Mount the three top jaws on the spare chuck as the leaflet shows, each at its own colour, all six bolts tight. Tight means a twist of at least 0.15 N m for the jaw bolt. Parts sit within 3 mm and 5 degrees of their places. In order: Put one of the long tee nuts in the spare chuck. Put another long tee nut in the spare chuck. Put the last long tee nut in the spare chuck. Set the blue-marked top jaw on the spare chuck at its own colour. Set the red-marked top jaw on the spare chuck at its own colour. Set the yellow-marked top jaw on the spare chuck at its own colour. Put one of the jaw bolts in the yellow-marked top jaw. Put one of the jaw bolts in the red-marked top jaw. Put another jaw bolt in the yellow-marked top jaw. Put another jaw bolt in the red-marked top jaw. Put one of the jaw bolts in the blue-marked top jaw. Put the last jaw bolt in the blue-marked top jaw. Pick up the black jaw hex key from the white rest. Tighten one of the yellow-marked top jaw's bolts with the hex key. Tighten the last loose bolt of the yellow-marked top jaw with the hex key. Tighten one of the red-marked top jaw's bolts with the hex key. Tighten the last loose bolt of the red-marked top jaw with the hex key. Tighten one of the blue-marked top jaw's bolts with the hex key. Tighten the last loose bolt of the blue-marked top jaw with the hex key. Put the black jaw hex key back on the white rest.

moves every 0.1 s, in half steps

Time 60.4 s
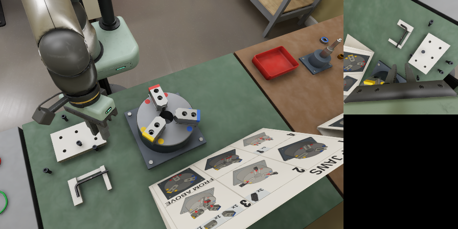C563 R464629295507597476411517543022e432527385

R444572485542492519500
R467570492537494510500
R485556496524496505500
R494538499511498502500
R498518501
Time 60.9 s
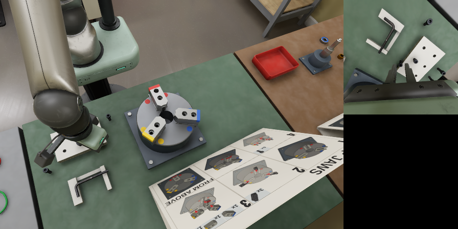C563 R458644293500600500409500541022e444533366

R500506500
hold
hold
R501508502
R501516502500498500500
R501514502
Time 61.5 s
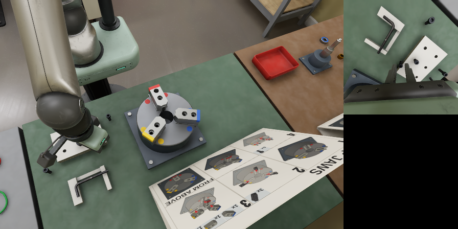C563 R458646293500600500409500541022e445533365

R500508500
hold
hold
R500500500500500500478
hold
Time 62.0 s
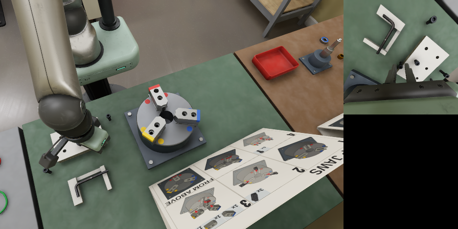C563 R458647293500600500408500540022e445534364

hold
hold
hold
hold
R500478500497500500500
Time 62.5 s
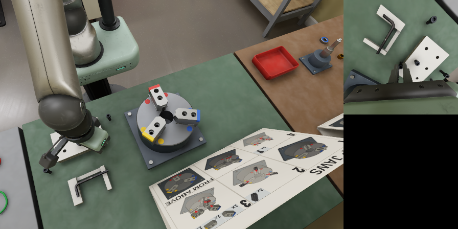C563 R458647293500600500408500540011e445534364

R503452500490500497500
R511424502476502491500
R524406502462502486500
R546398505457500482500
R572400506461500481500
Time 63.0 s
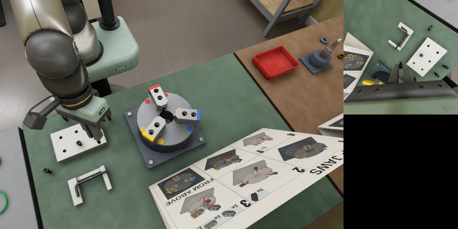C563 R466623294512595471410523538011e431527384

R593416508489500488500
R607436510518500501500
R612462506540500513500
R603480508546500521500
R578504507536500518500
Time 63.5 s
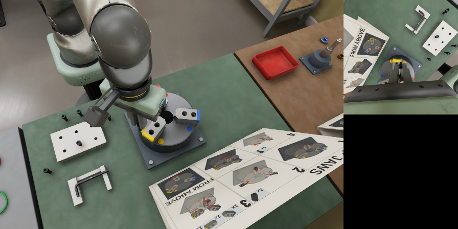C563 R494610297504600493409506542011e442530377

R549522506521500512500
R522528503509500506500
R508530501
R500520500
hold
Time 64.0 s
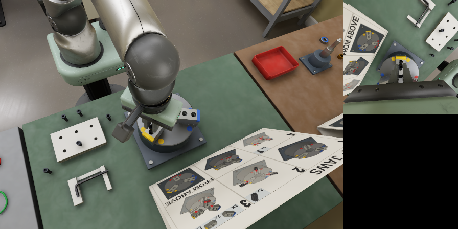C563 R498616297500600500409500542011e451533370

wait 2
R500502500
R500506500
R500510500
R500510500
R500508500
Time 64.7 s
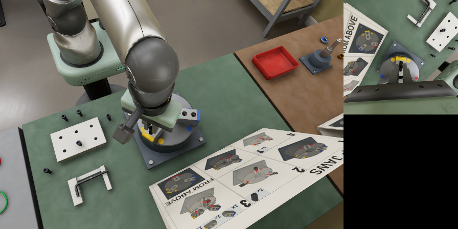C563 R498618297500600500409500542011e451533370

R500510500
R500510500
R500510500
R500508500
R500510500
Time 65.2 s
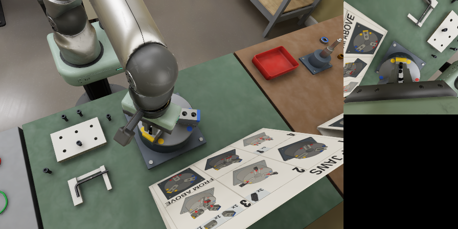C563 R498621297500600500409500542011e452534369

R500510500
R500510500e507502502
R500508500e507502502
R500510500e504500499
Re502500499
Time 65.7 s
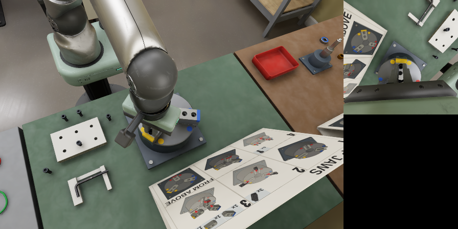C563 R498623297500600500409500542011e453534369

R500504500
hold
R500500500
hold
R500500500500500500514
R500500500500500500511
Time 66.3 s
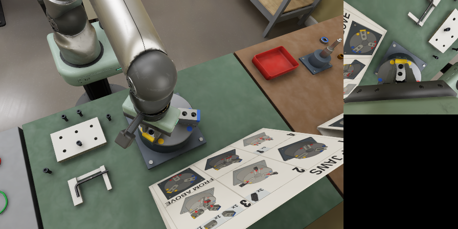C563 R498624297500600500409500542022e453534369

hold
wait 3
R498484501
R495470504499500498500
R481472512494496495500
R462484523486490491500
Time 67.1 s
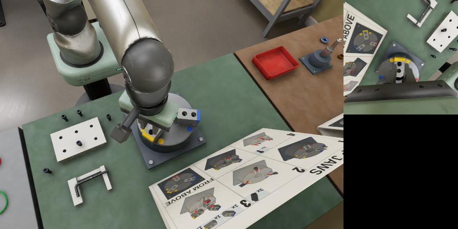C563 R496619298502600498409502541022e449532372

R439496538474486485500
R423506547464484482500
R413520554472482489500
R413538554488482501500
R421556549510480513500
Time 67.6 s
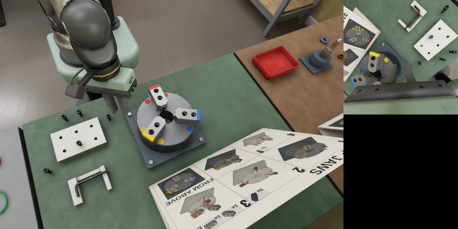C563 R475624311514596477405519523022e424527393

R432568543528480521500
R453574527533484521500
R476570515526488515500
R489554506514492509500
R496536501505496504500
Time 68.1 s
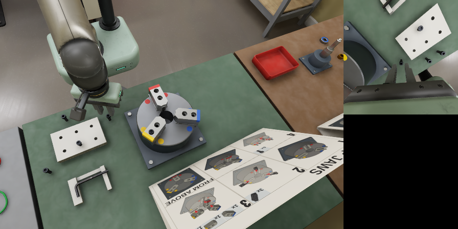C563 R464642318501600499401501512022e434528383

R498518501
hold
hold
hold
R501510502501500502500
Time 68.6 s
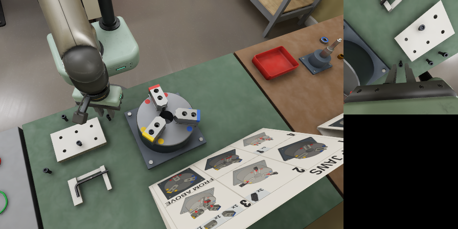C563 R464644318501600500401501511022e435528382

R501518502
R501516502
R500508500
R500504500
hold
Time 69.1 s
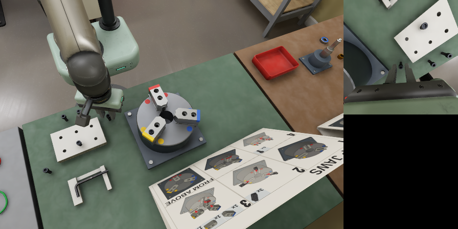C563 R464647318500600501401500511022e437528380

hold
R500500500500500500478
hold
hold
hold
hold
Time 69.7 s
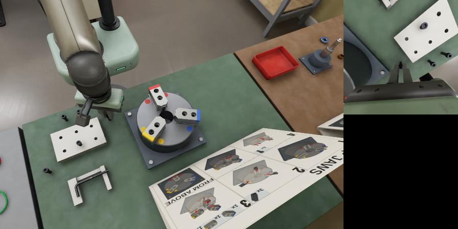C563 R464647318500600500401500511011e437528380

hold
R500478500499500498500
R503454500493498498500
R510428503480496490500
R522408506467494482500
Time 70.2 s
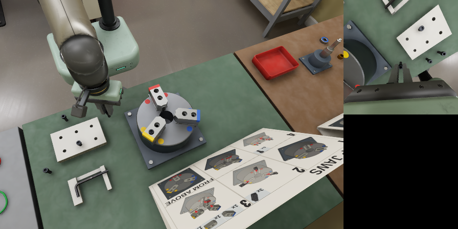C563 R465638318504600493401504510011e429527388

R540398513462494479500
R562402519468492481500
R584416522494492492500
R598434524519492506500
R604460525532492519500
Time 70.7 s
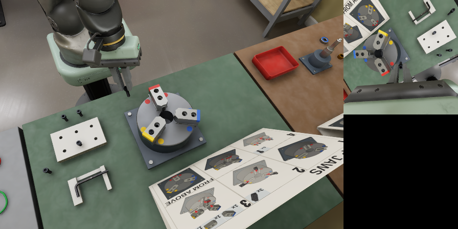C563 R481615323516596477401517502011e418527400

R595480527536492525500
R572504519528494521500
R544520512517496512500
R520528507
R507530502
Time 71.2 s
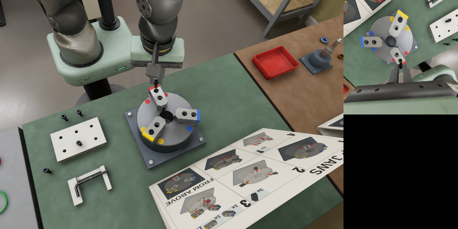C563 R500614329500600500400500498011e437528386

R500518500
hold
hold
hold
R500502500
R500508500
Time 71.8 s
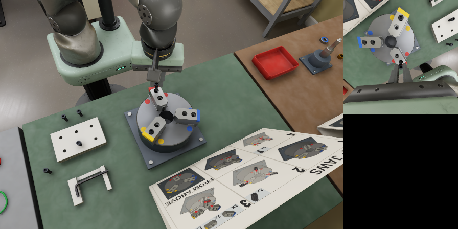C563 R500617329500600500400500498011e437528386

R500510500
R500510500
R500510500
R500510500
R500510500
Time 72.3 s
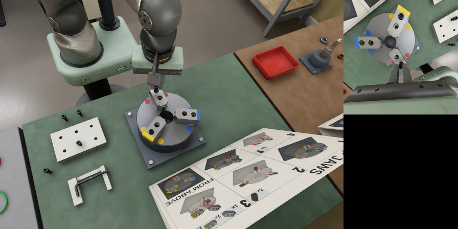C563 R500620329500600500400500498011e438528385

R500510500
R499510498
R499510498
R500510500
R500510500
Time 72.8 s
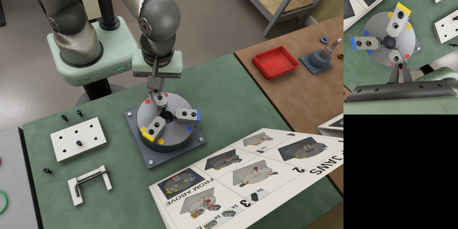C563 R500623329500600500400500498011e439528385

R500510500
R500510500
hold
R500502500
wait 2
R500502500500500500515
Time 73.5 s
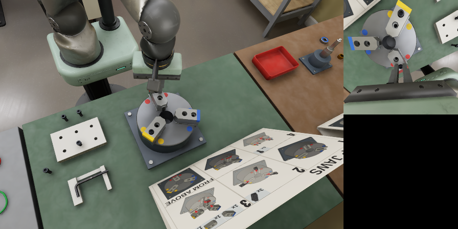C563 R500624329500600500400500498011e440528384

R500502500500500500511
hold
R500500500
hold
hold
R498484501
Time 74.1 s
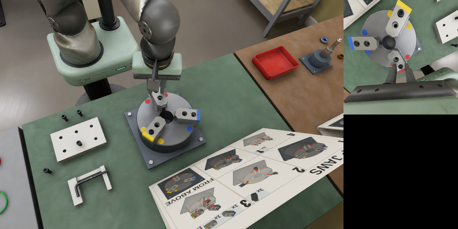C563 R500624329500600500400500498022e440528384

R493470500499502498500
R472470496492504493500
R447478492485506486500
R418490491474510479500
R399502488468512477500e386504578
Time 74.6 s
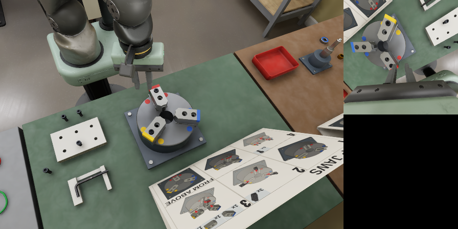C563 R489618327510599489401510503022e425527394

R388512486468512481500
R388522486476514491500
R389530485492514503500
R392538486508514511500
R398550486528514517500
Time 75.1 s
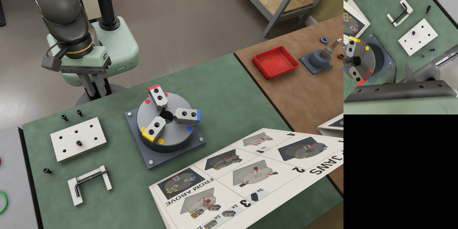C563 R458625323513595473402517513022e408529408

R406558488539512519500
R430564487536512515500
R455566493528510511500
R478554497515506506500
R492538499505502504500
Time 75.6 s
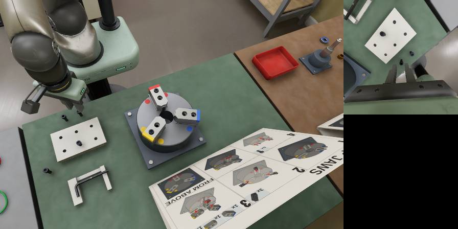C563 R442642321500600500403500525022e425527390

R498518501
R500506500500500500500
R500500500
hold
hold
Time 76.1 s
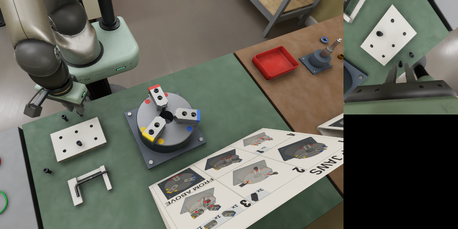C563 R441644321500600500403500525022e426527388

hold
R501508502
R502516503
R501516502
hold
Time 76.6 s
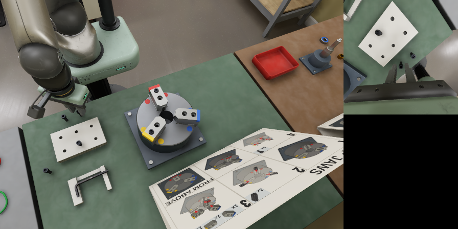C563 R442647321500600500403500525022e428527387

R500504500
R500502500500500500478
hold
hold
hold
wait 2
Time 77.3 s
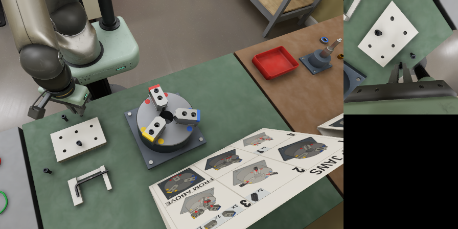C563 R442647321500600500403500525011e428527386

R501480502
R503458500496500498500
R510432497486498495500
R524412492475496494500
R543406488468494491500
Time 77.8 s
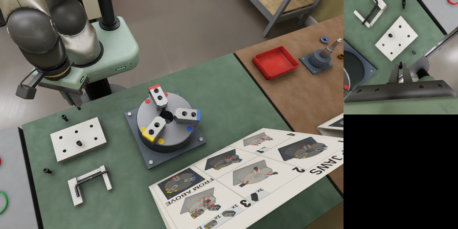C563 R446630320504599486403507522011e416527399

R563410481465494486500
R581422472469494485500e467508529
R593434468478494487500
R602450466494494492500
R607462466508494497500
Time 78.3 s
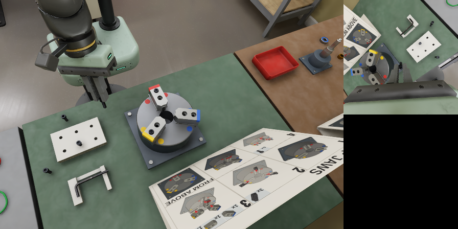C563 R470611312515594470403520515011e412528404

R610474463522494506500
R611484465532494513500
R607496466533494518500
R595508470530496517500
R566522478521496512500
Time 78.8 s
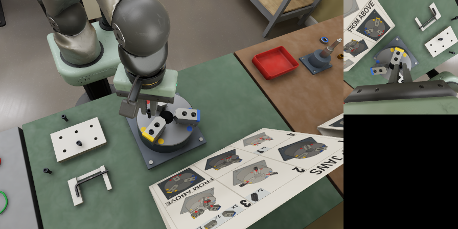C563 R498610303502600497401503513011e443530379

R538530487510498507500
R514530495504500502500
R504528499
R497518500
hold
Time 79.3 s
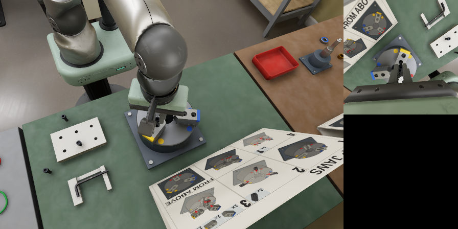C563 R501617302500600501401500513011e451532373

R500500500
hold
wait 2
R500502500
R499506498
R499508498
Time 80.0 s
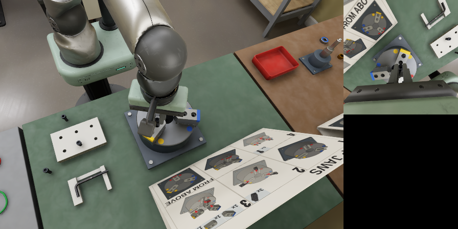C563 R501617302500600500401500513011e451533373

R500510500
R500510500
R500510500
R500510500
R500510500
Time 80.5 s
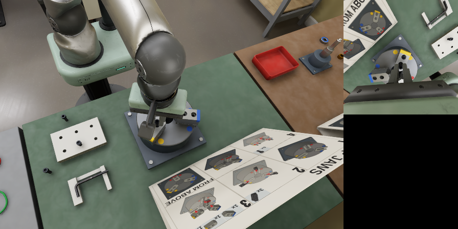C563 R501620302500600500401500513011e452533372

R500510500
R500510500
R500510500
R500510500
R500510500
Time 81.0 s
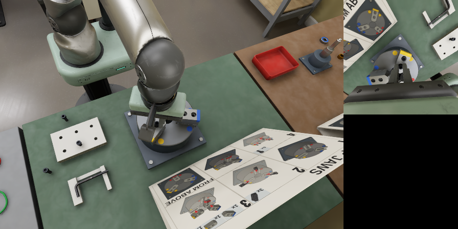C563 R501623302500600500401500513011e452533372

R500510500
hold
R501502502
hold
R500500500
hold
R500500500500500500514
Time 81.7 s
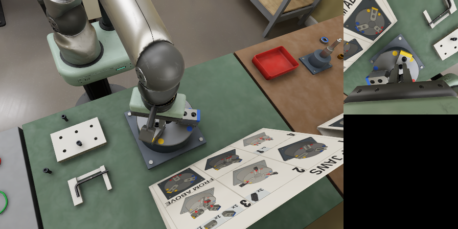C563 R501624302500600500401500513011e453533371

R500500500500500500512
hold
hold
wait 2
R497482500500498500500
R489468498496496498500
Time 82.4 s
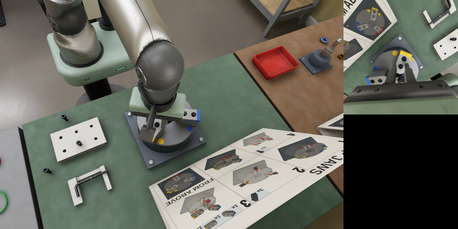C563 R501623302500600500401500512023e452533372

R465470496487490492500
R437482492475484486500
R404496489461476484500
R383510487452470486500
R378522486463470497500
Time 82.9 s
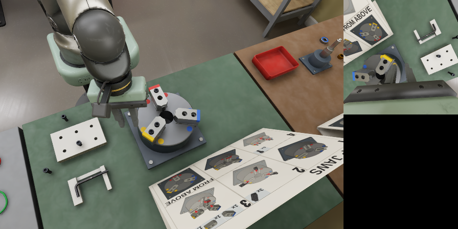C563 R481619300514595474401513492023e431527387

R378532486481470512500
R382546483511470524500
R389556485534470529500
R416568488542472523500
R442572493538476517500
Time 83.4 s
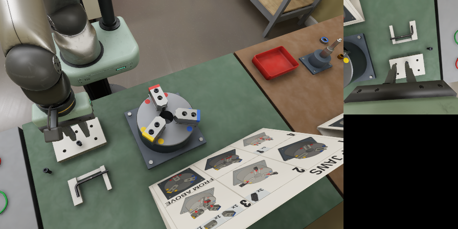C563 R451633296504599489407500464023e434528379

R469560495523484510500
R489544498510494503500
R498522501503498500500
hold
hold
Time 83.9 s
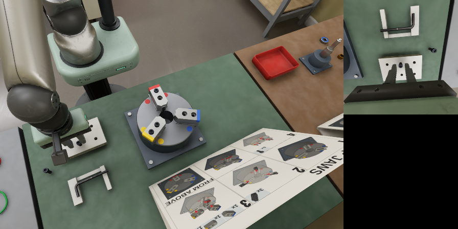C563 R447643295500600500410500456023e441532368

hold
R500510503
R498516504
R498514504
R500508503
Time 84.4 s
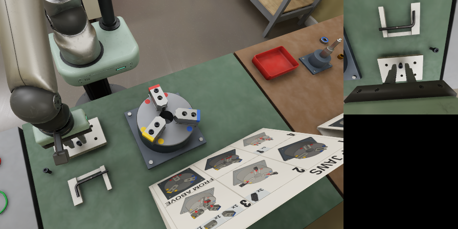C563 R447646296500600500410500457023e441532367

R500504500
hold
hold
R500500500500500500478
hold
